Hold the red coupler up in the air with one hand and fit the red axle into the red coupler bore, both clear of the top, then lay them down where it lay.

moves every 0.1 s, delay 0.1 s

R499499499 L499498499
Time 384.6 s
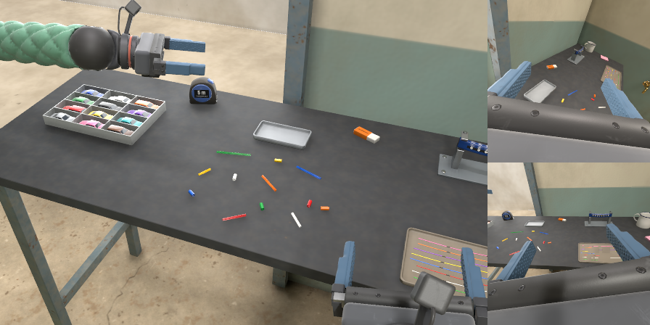C538 R549603337529512595594480473110e488693219 L486609469599512505506493400110e318621518

L499498499
Le504498501
hold
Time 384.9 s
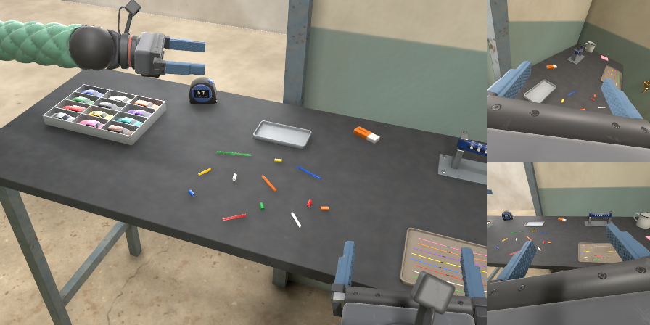C538 R549603337529512595594480473110e488693219 L486608469599512505506493400110e318621518

Le503496501
Le504494501
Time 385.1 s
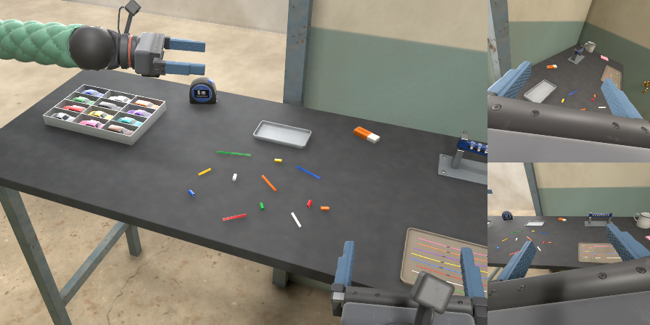C538 R549603337529512595594480473110e488693219 L486608469599512505506493400110e318619519

hold
R500499498 Le505496501
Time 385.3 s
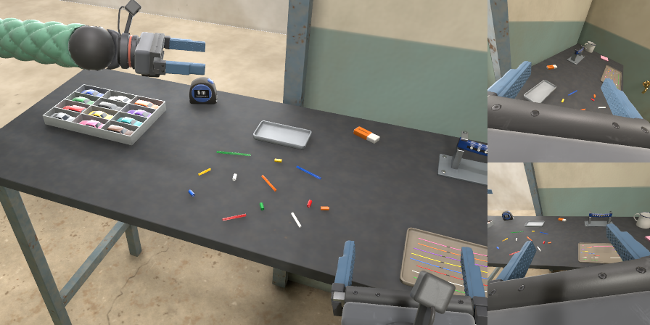C538 R549603337529512595594480473110e488693219 L486608469599512505506493400110e317617519

hold
Le504495501
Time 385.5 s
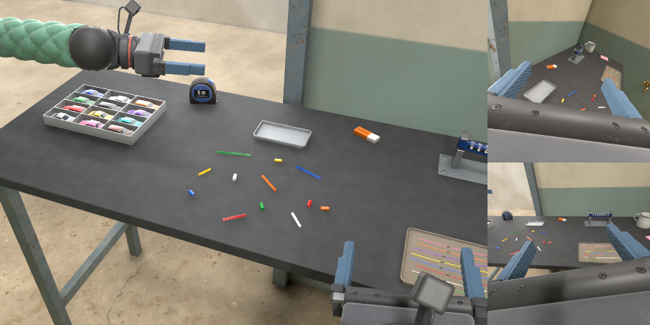C538 R549603337529512595594480473110e488693219 L486609469599512505506492400110e317616519

hold
Le505496501
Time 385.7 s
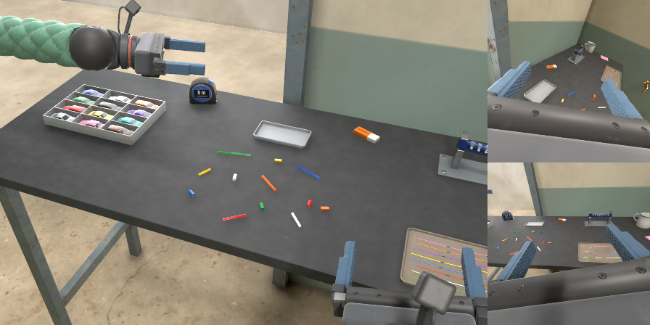C538 R549603337529512595594480473110e488693219 L486609469599512505506492400110e317615519

hold
Le504495502
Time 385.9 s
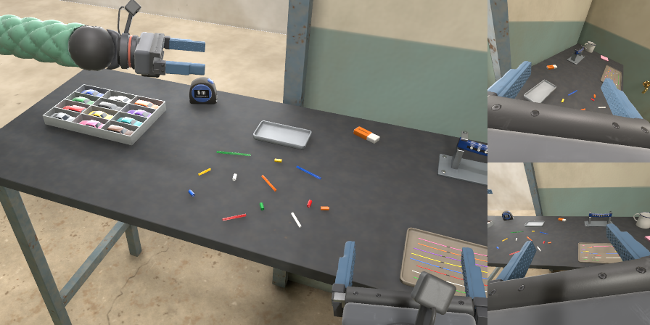C538 R549603337529512595594480473110e488693219 L486609469599512505506493400110e317614519

hold
hold
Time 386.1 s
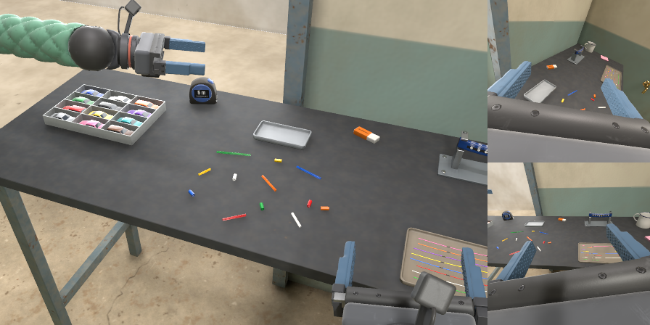C538 R549603337529512595594480473110e488693219 L486609469599512505506492400110e317613519

Le505497502
hold
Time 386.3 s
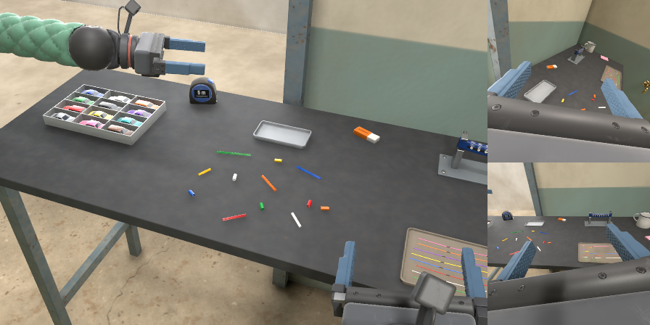C538 R549603337529512595594480473110e488693219 L486608469599512505506493400110e317612519

Le505495502
hold
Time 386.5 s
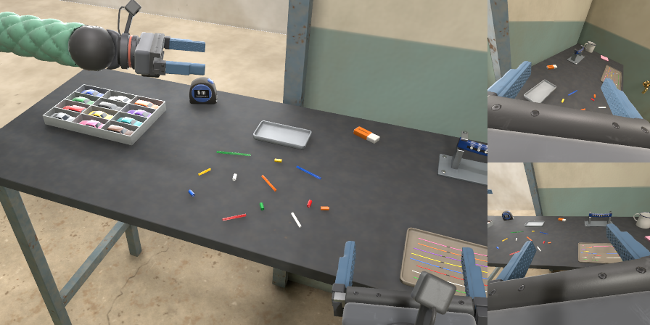C538 R549603337529512595594480473110e488693219 L486608469599512505506493400110e317611519

Re501500502 Le504495501
hold
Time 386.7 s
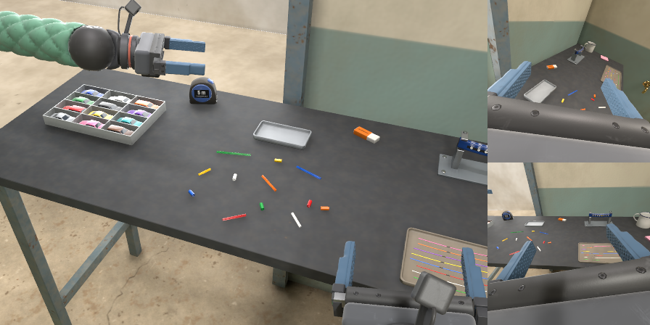C538 R549603337529512595594480473110e488693219 L486608469599512505506493400110e317610519

Re502501502 Le504495501
hold
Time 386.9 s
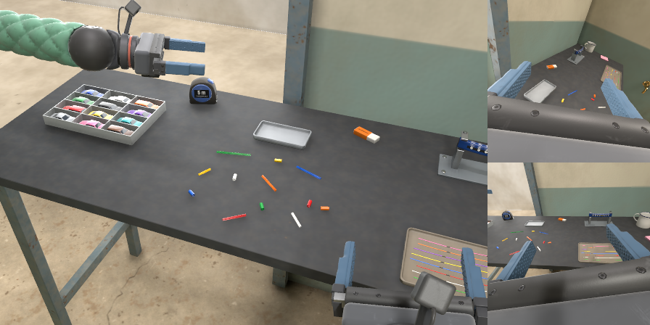C538 R549603337529512595594480473110e488693219 L486609469599512505506493400110e317609519

hold
Re500501502 Le505494501
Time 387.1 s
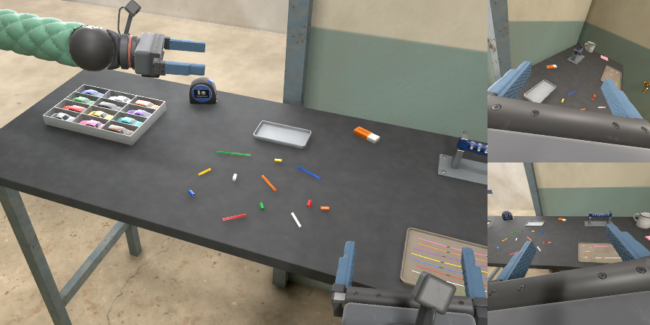C538 R549603337529512595594480473110e488693219 L486608469599512505506493400110e316608519

hold
hold
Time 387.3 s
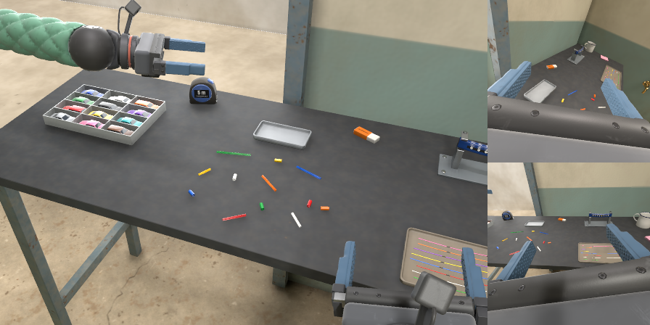C538 R549603337529512595594480473110e488693219 L486609469599512505506493400110e316608518

Re501500502 Le505494501
hold
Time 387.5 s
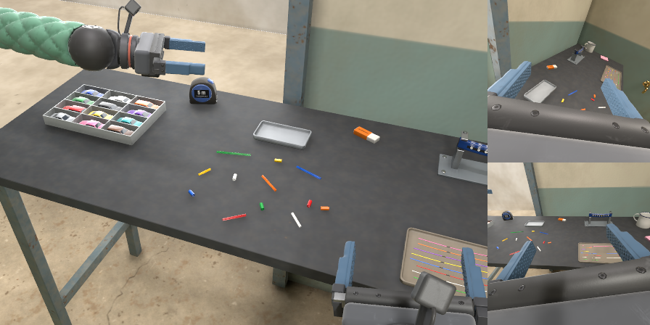C538 R549603337529512595594480473110e488693219 L486608469599512505506493400110e316607518

hold
hold
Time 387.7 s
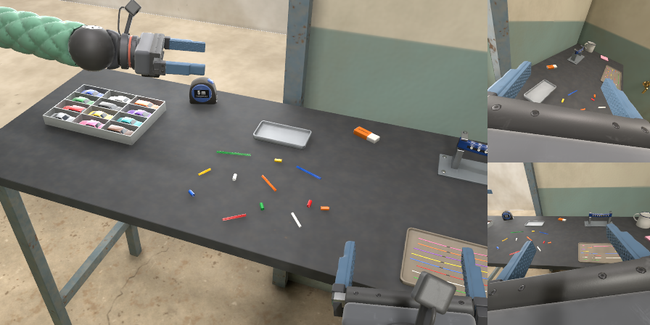C538 R549603337529512595594480473110e488693219 L486608469599512505506493400110e316606518

hold
R497500511497501502491
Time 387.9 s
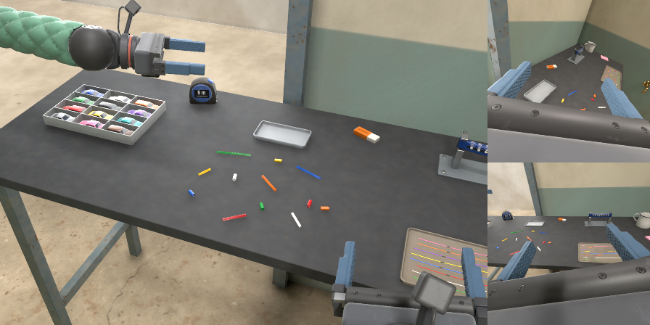C538 R549603337529512595594480473110e488693219 L486609469599512505506493400110e316606518

R496502525494502503483
R494505539490502505500
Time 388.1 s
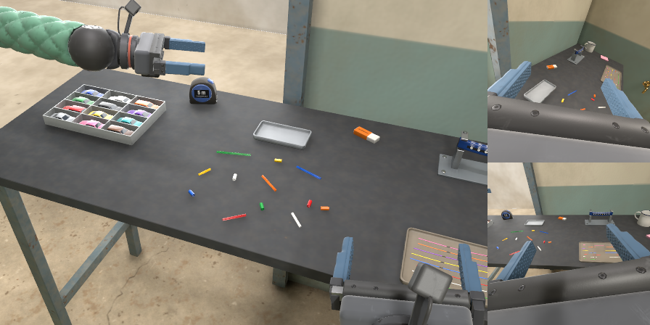C538 R549604341530515594594481473110e489692219 L486608469599512505506493400110e316606518

R492509547488503507476e532481533
R491511551487503508500e533481540
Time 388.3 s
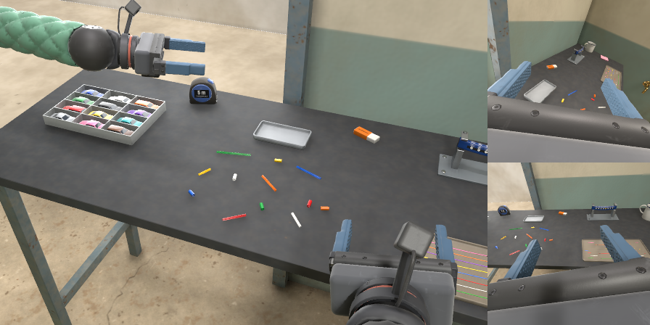C538 R548605347530521593595482473093e495688223 L486609469599512505506493400110e316606518

R491514551486503508491e531482544
R491517548486503507500e527483544
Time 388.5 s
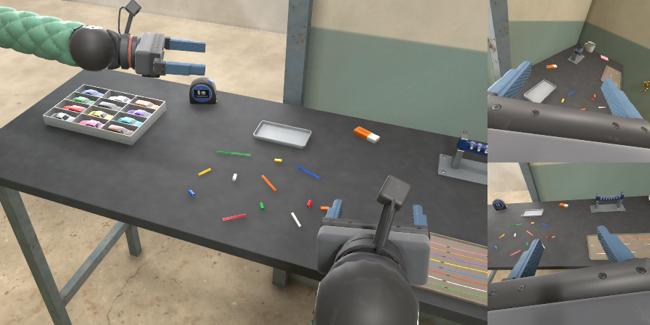C538 R547608358531532590595485472085e502685231 L486609469599512505506493400110e316606518

R491520547486503507491e523486545
R490522546487503507500e519488546 L499498498
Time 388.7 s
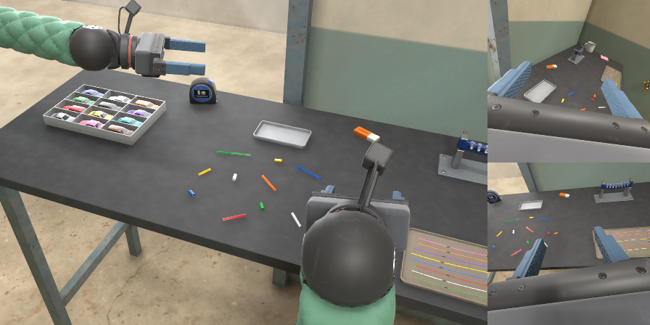C538 R545611369531542585595487472076e508681240 L486609469599512505506493400110e316606518

R490525547486503508492e517488548
R491527544486503508500e514489547
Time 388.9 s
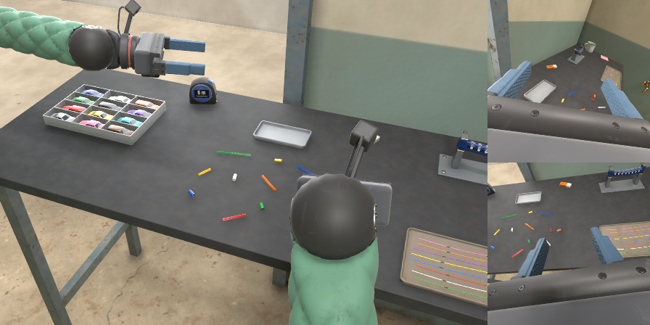C538 R543618382530554578595490470059e512678250 L486609469599512505506493400110e316606518

R492528542486503507491e511492546
R491531540487503507500
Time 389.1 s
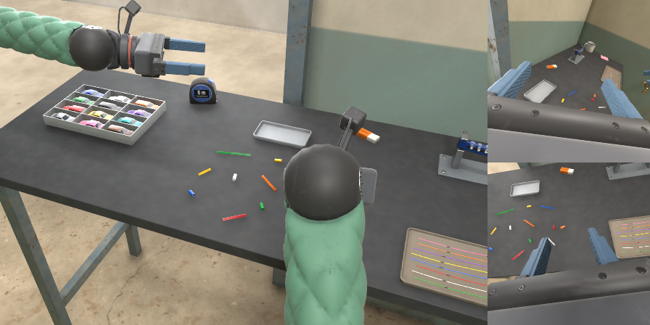C538 R541624391528564572595493469050e515675259 L486609469599512505506492400110e316606518

R491533541487504508494
R492534539487504507500
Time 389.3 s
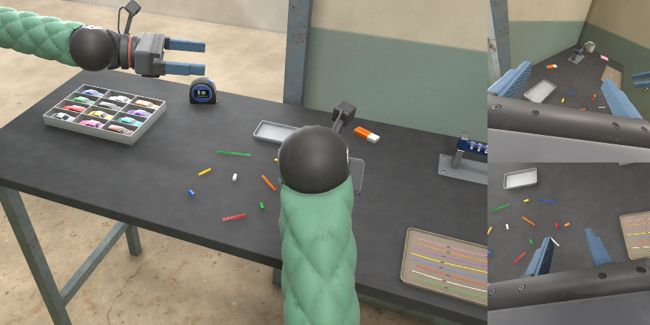C538 R540631400526572564594495468044e517674269 L486609469599512505506493400110e316606518

R492536537486503507500
R493538535486503508500
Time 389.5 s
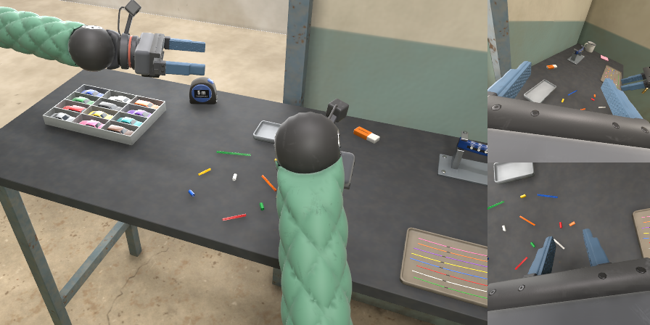C538 R538639409524579556594497465044e518673277 L486609469599512505506493400110e316606518

R495538532487503507500e495501540
R497534525490502505500
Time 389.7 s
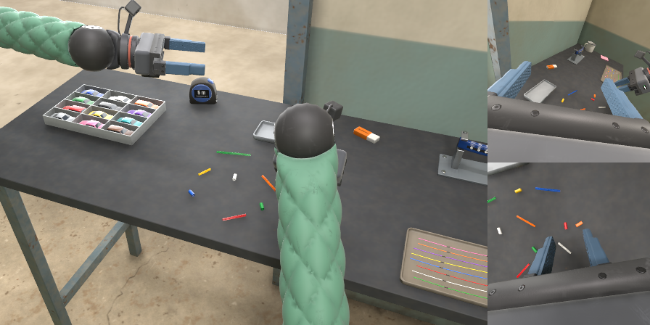C538 R537647417520586547593499463044e518672286 L486609469599512505506493400110e317606518

R499528518494502503500
R501519511498501502500
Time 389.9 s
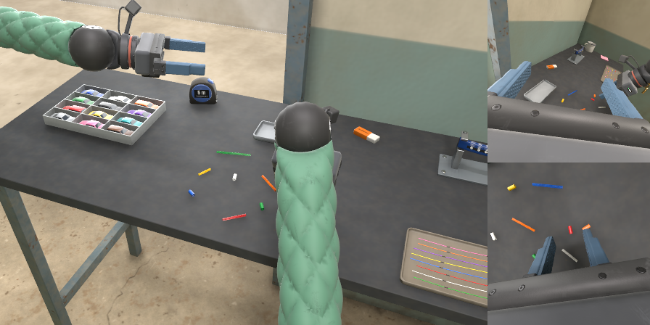C538 R537655422517590541593499462044e517672293 L486609469599512505506492400110e317605518

R500513507
R501505502500500500500
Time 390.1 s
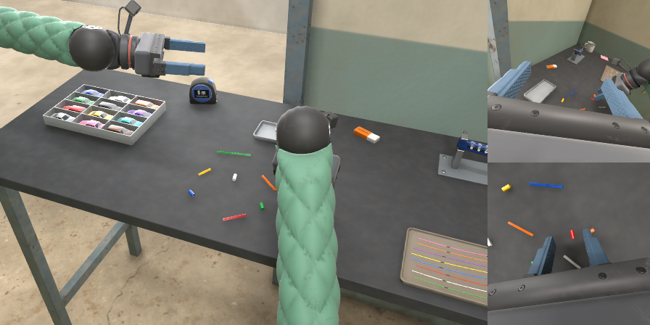C538 R537659424516590540592500462044e516673295 L486609469599512505506493400110e317605519

R500501500
hold
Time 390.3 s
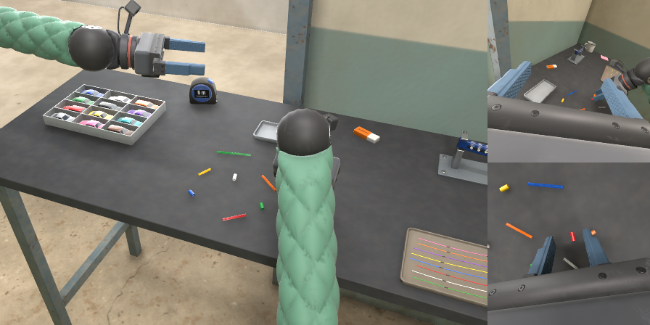C538 R537660425516590540592500462044e516674295 L486609469599512505506493400110e317605518

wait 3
R499497498
R499497497
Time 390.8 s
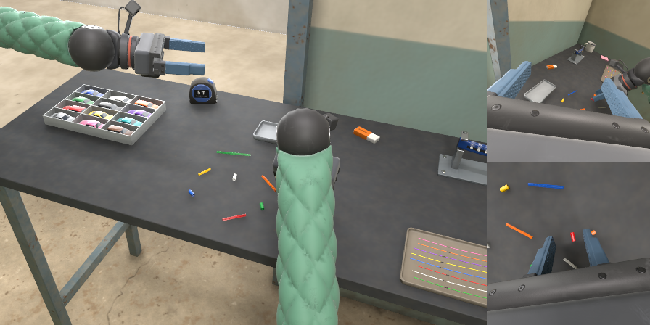C538 R537660425516590540592500462044e516674295 L486609469599512505506493400110e317605518

R500497497
hold
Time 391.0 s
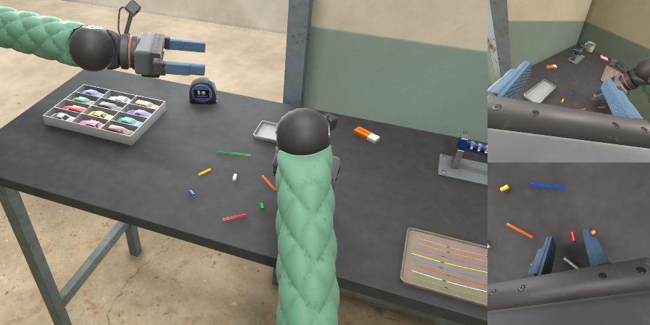C538 R537660425516590540592500462044e516674295 L486609469599512505506493400110e317605519

hold
R499498499
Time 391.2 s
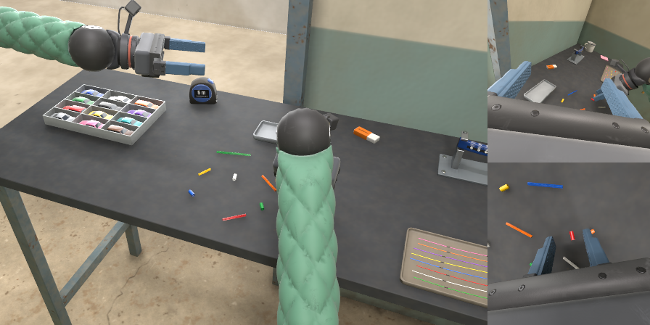C538 R537660424516590540592500462044e516673295 L486609469599512505506493400110e317605518

R499499499500500500494
R500501499
R501503499500499500488
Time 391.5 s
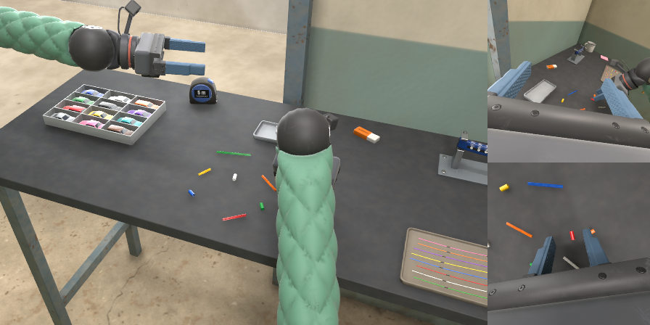C538 R537660424516590540592500462044e516673295 L486609469599512505506493400110e317605518

R501504499
R500504499500500500494
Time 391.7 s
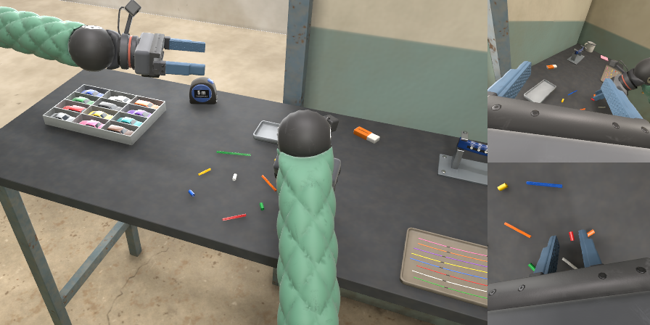C538 R538661424516590540593500462032e516674294 L486609469599512505506493400110e317605518

R500504499
R500504499501500500494
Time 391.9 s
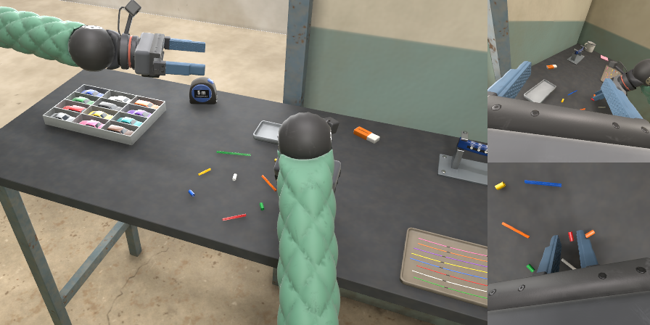C538 R538662424516590540593500462026e516674294 L486609469599512505506493400110e317605518

R500504499
R500504499500499499500
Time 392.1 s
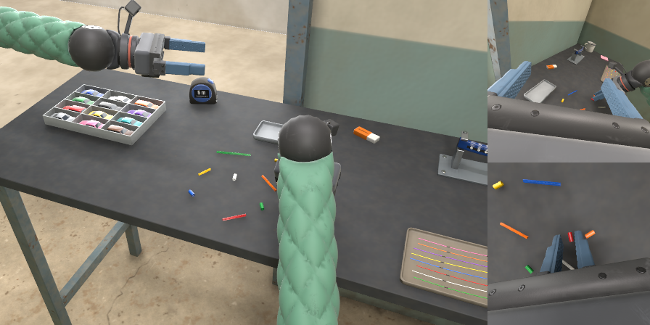C538 R538663424516590540593500462020e515675294 L486609469599512505506493400110e317605518

R500503500
R501503500
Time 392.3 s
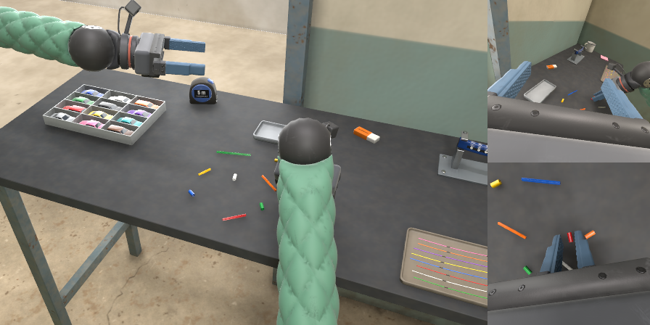C538 R538664424516590540593500463020e515675293 L486609469599512505506493400110e317605518

R500504500
R500504500
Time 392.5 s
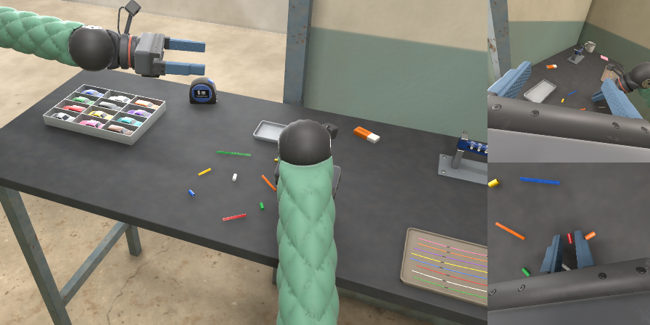C538 R538665425516590540593499463020e515675293 L486609469599512505506493400110e317605518

R500503500
R500501500
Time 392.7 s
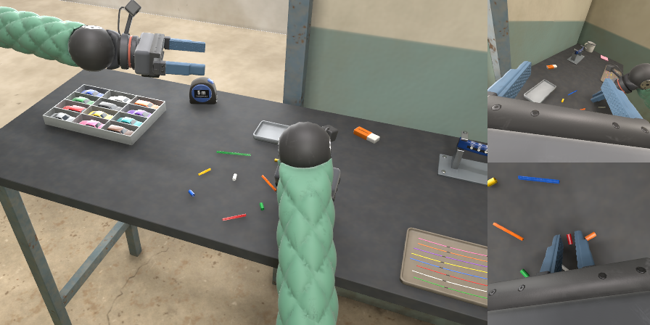C538 R538666425516590540593499463020e515676293 L486609469599512505506493400110e317605518

R500501499
R499501499
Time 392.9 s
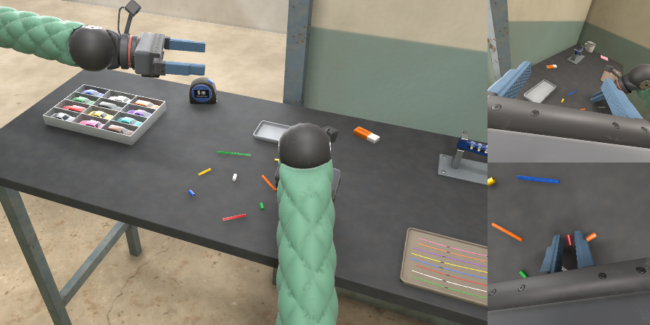C538 R538667425516590540593499463020e515676293 L486609469599512505506493400110e317605518

R500501499
R500502499
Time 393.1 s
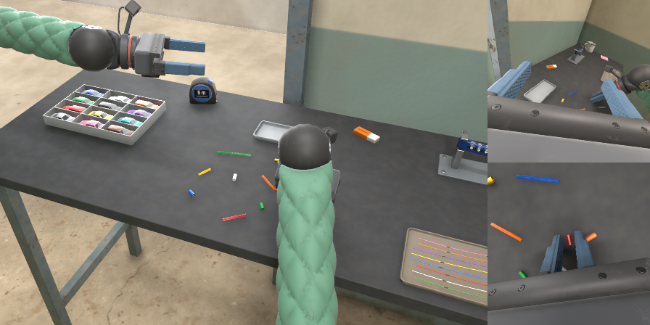C538 R539667425517590540593499463020e515676293 L486609469599512505506493400110e317605518

R499498499
hold
hold
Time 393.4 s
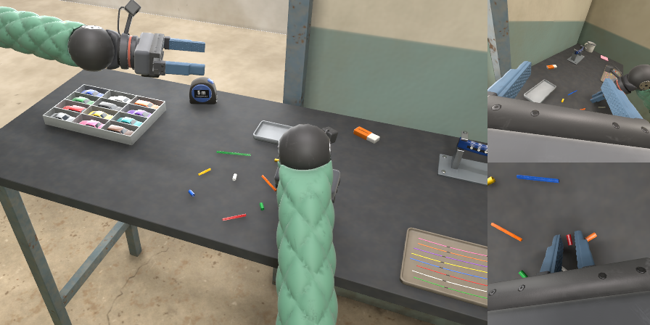C538 R538667425516590540593499463020e515676293 L486609469599512505506493400110e317605518

hold
hold
hold
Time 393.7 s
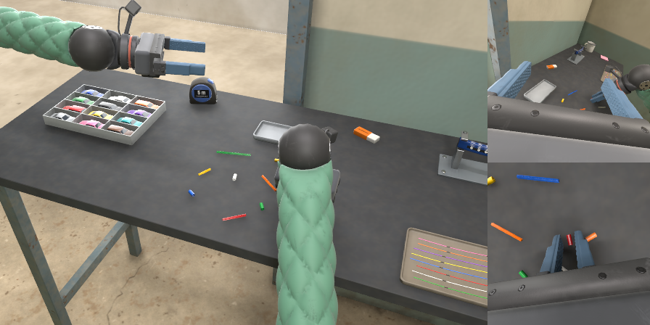C538 R538667425516590540593499463020e515676293 L486609469599512505506493400110e317605519

R501499499
R501499499500500500480
hold
